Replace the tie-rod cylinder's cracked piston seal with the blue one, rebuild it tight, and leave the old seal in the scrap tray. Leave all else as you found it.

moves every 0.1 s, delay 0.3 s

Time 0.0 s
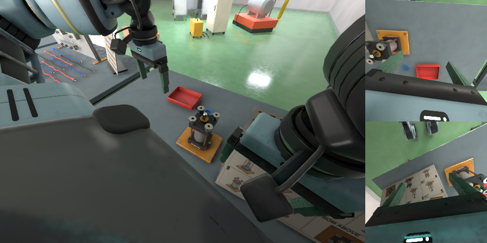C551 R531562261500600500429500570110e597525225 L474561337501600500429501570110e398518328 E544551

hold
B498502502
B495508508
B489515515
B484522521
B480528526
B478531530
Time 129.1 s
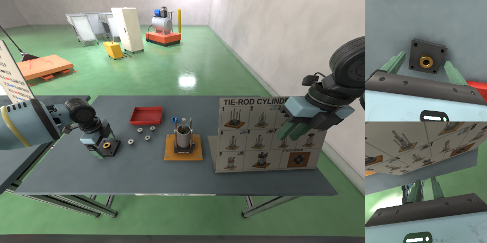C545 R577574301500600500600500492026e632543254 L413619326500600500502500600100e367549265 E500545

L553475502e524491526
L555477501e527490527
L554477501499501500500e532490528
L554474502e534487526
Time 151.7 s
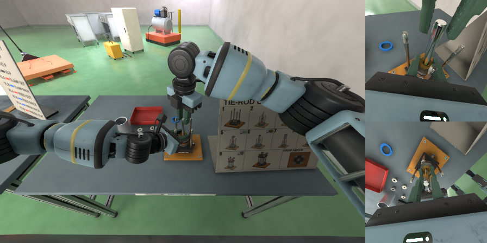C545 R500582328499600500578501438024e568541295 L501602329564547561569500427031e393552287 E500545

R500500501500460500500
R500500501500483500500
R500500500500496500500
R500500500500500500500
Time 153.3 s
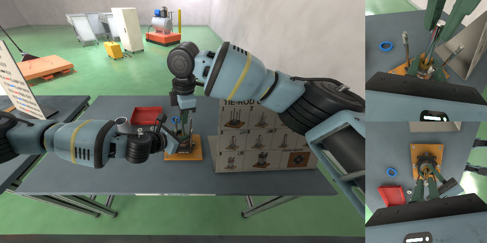C545 R500582328500600500512500401013e568541295 L501602329564547560568500427031e393552287 E500545

R500500500500557501500
R500500500500557501500e501499500
R500500500499558501500
R500500500499558501500
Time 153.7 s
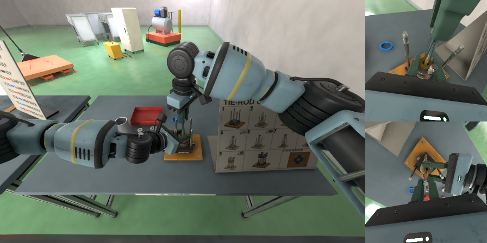C545 R500582329500600500434501425013e568541295 L501602329564547560568500427031e393552287 E500545

R500500500500557500500e500499500
R500500500500557500500
R500500500499557501500
R500500500499557501500e500499500
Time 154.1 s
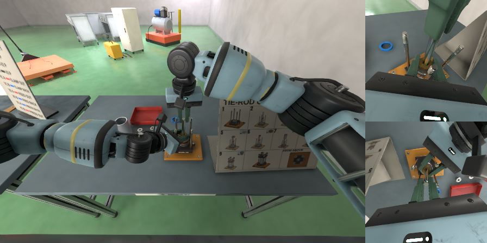C545 R500582328500600500400500501013e568541295 L501602329564547560568500427031e393552287 E500545

R499500500500558501500
R499500500500558500500
R500500500500557501500
R500500500500542501500e502499500
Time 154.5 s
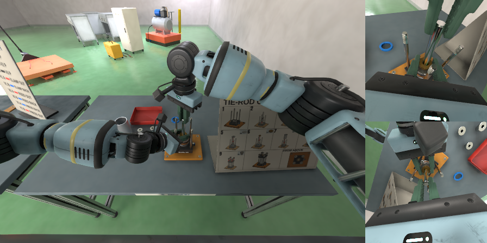C545 R500582328501600500435501576013e568541295 L501602329564547560568500427031e393552287 E500545

R500500501500520501500
R500500501500505500500 L500500501
hold
R500500500500500500511
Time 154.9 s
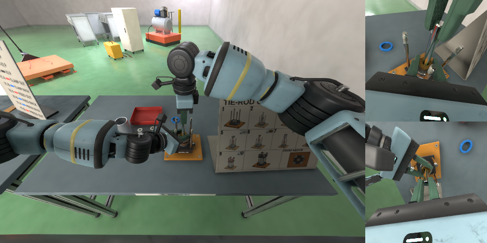C545 R500582328500600500499500600013e568541295 L501602329564547561568500427031e393552287 E500545

hold
hold
hold
hold
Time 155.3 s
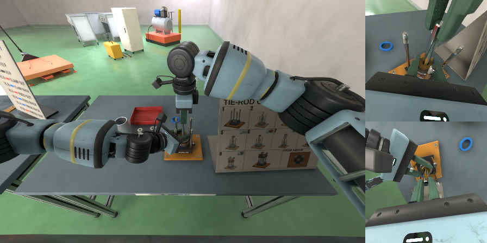C545 R500582328500600499501501600020e568541295 L501602329564547560569500427031e393552287 E500545

R500501501500485500500
R500500501500462500500
R500500500500447500500
R500500500501443500500e501498500
R500501500501443500500
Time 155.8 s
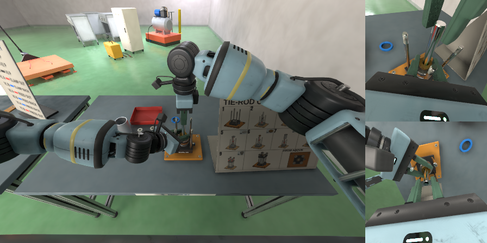C545 R500582328500600500498500600024e568541295 L501602329564547560569500427031e393552287 E500545

R500500500500443500500
R500500500500443499500e499499500
R500500501501443499500
R500500500500443500500
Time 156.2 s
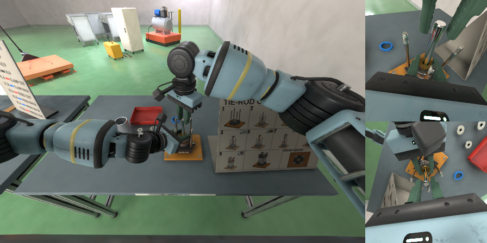C545 R500582328500600500422500562024e568541295 L501601329564547560569500427031e393552287 E500545

R500500500500443500500e501499500
R500500500500443500500
R500500500500443500500
R500500500500443500500e500499500
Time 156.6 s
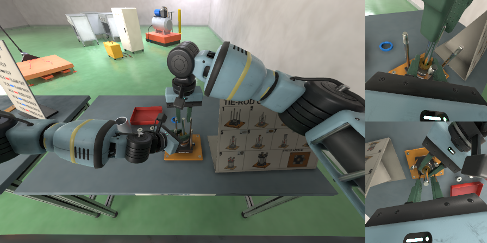C545 R500582328500600500402500482024e568541295 L501601329564547560569500427031e393552287 E500545

R500501500501443499500
R500500501501443500500
R499500500500443500500
R500500500500443500500e500498500
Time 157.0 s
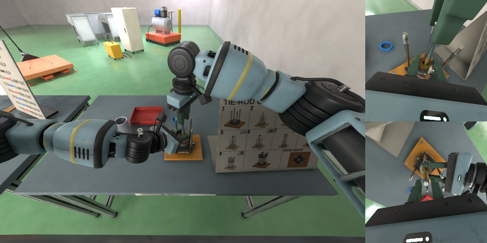C545 R500582328500600500449500414024e568541295 L501601329564547560569500427031e393552287 E500545

R500501500501443500500
R500500501501443500500
R500500500500443499500
R500500500500443499500e499497500
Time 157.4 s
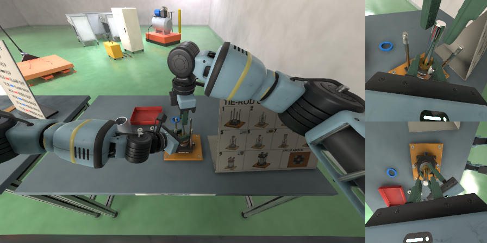C545 R500582328499600500531500405024e568541295 L501601329564547560569500427031e393552287 E500545

R500500500501443500500
R500500500501442500500
R500500500500455500476
R500500500500478500500
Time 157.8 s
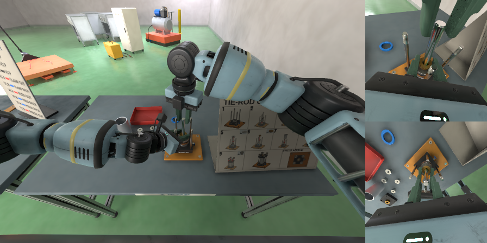C545 R500582328500600500587500452024e568541295 L501601329564547560569500427031e393552287 E500545

hold
hold
R500500501500513500500
R500500501500536500500e500497500
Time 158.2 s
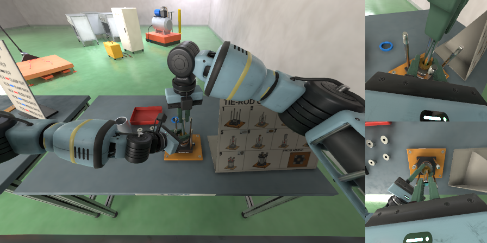C545 R500582328500600500598500522013e568541295 L501601329564547560569500427031e393552287 E500545

R500500501500552500500
R500500500500557500500
R500500500500557501500e501499500
R500500500500557501500 L500499500
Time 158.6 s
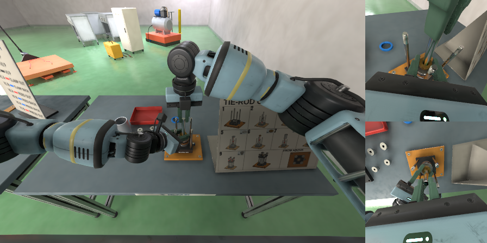C545 R500582328500600500600500499013e568541295 L501601329564547560568500427031e393552287 E500545

R500500500500557501500
R499500500499557501500e500500500
R499500500500557501500
R500500500500558501500
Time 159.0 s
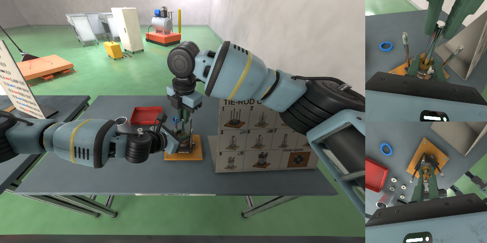C545 R500582328500600500565500424013e568540295 L501601329564547560568500427031e393552287 E500545

R500500500500558501500e501500500
R500500501500557500500 L500498501
R500500500499557500500
R500500500500557501500e501499500
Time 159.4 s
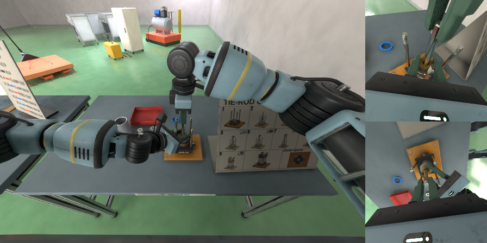C545 R500582328500600500485500401013e568541295 L501601329564547561569500427031e393552287 E500545

R500501500500557501500
R500500500500557500500 L500498500
R500501499500557500500
R499501499500557501500e501499500 L500498500
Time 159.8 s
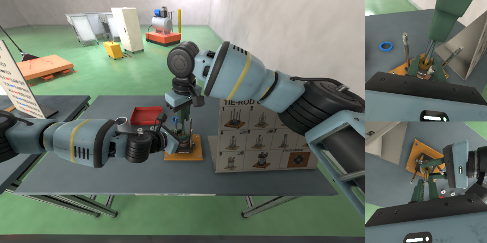C545 R500582328500600500416500446013e568541295 L501601329564547560568500427031e393552287 E500545

R500501500500557501500
R500500500499558501500 L500497501
R499500500499558501500 L500500500
R499500500500557501500e501499500 L500500500
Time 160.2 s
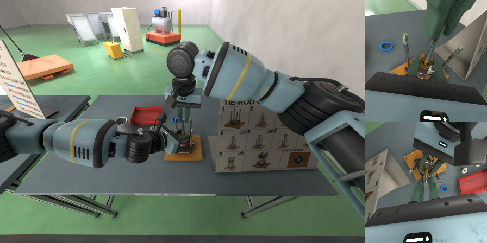C545 R500582328501600500404501528013e568541295 L501601329564547560569500427031e393552287 E500545

R499500500500557500500
R500500500500546501500
R500500500500524501500
hold
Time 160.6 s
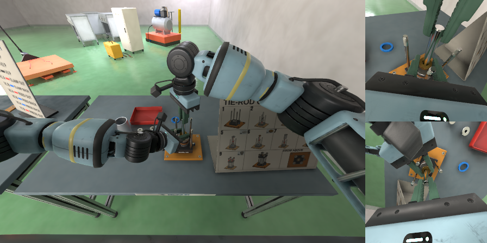C545 R500582328501600500459501591013e568541295 L501600329564547561569500427031e393551287 E500545

R500500501500501500500
hold
hold
R500500500500500500517
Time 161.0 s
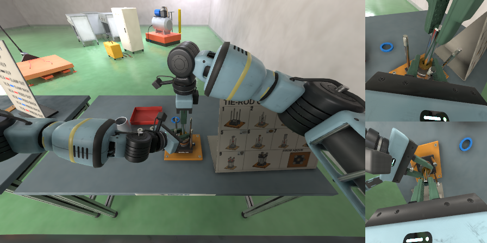C545 R500582328500600500500500600013e568541295 L501600329564547561569500427031e393551287 E500545

hold
hold
hold
R500498500 L500498500
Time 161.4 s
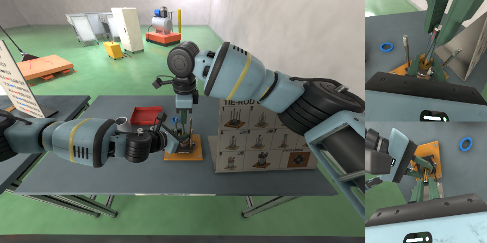C545 R500582328500600499501501600022e568541295 L501600329564547561569500427031e393551287 E500545

R500494500 L500495500
R503488498501499500500 L500489500
R510483494501497501500e513488498 L500481500
R521480489500494501500e526480495 L501473500
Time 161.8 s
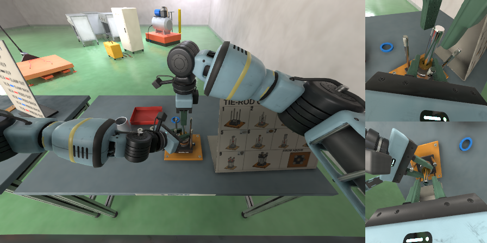C545 R500581328500600499501501600030e568541295 L501600329564547561569500427031e393551287 E500545

R534482482500491501500e540482491 L501466500e501470500
R544487476499488502496e549488487 L500462500e500466498
R550490474499487502500e554495483 L501460500e500466496
R552494475499487501500e553501479 L499462500e497469495
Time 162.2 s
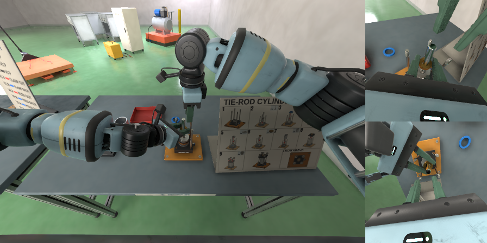C545 R507574325499600500494500600030e573536294 L501591329564547561569500427031e393545287 E500545

R554498477499488500500e552505476 L496465498e495472492
R555502480499489499500e549507473 L488476495500500499500e489482488
R556505483500491499500e546509470 L477494490500501499500
R557506486500493498500e545509466 L468511486
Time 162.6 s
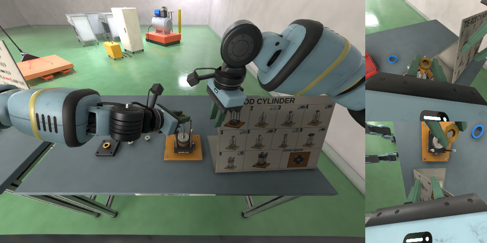C545 R528570314497600500475499597026e595533287 L501574329564547561569500427031e392531285 E500545

R557507488500495498500e542509463 L463527483
R556505489500496498500e538507461 L465538481500500501500
R554504489500496499500e533505460 L470546480499500502500
R546502490500497499500 L475549480498499502500
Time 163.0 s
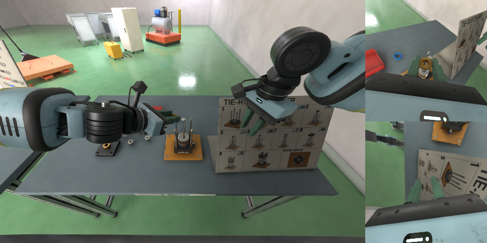C545 R552572306498600500464500593026e616536273 L490574324565547560568500427031e382528278 E500545

R533501493500498499500 L479551480
R519501496 L480551481500499500500
R508500499 L481549481
L484544484501499499500
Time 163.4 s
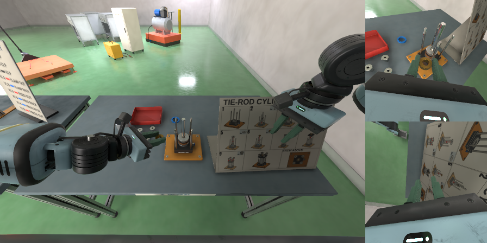C545 R573574301499600500459499591026e630539256 L477594316563549560569500427031e371542270 E500545

L490538489
L494530494
L498520498
L500511500
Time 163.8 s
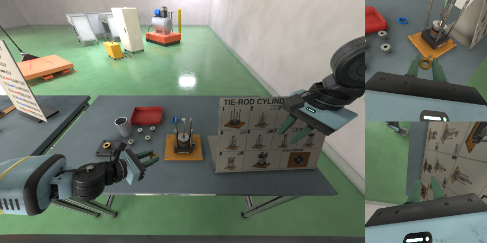C545 R577574301500600500458500591026e633540252 L470614309563548561570500428031e366558261 E500545

L500505500
hold
hold
hold
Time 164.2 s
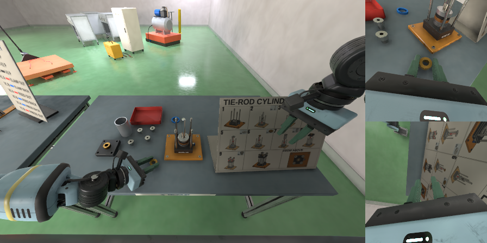C545 R577574301500600500458500591026e633540252 L469621308563547561570500428031e366564259 E500545

L500501500
L500503500
L500504500
L500504500
L500500500
hold
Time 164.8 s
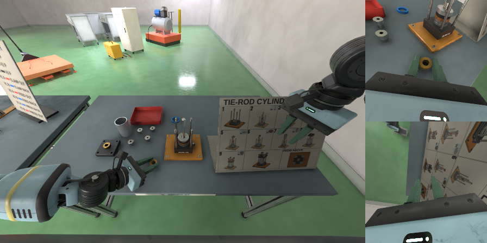C545 R577574301500600500458500591026e633540252 L469622308563547561570500428031e366565258 E500545

hold
hold
hold
hold
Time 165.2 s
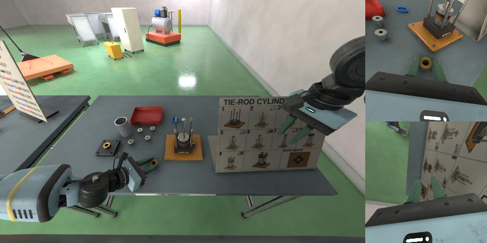C545 R577574301500600500458500591026e633540253 L469622308563547561570500428031e366565258 E500545

L500500500500500500514
hold
hold
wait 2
L499497499
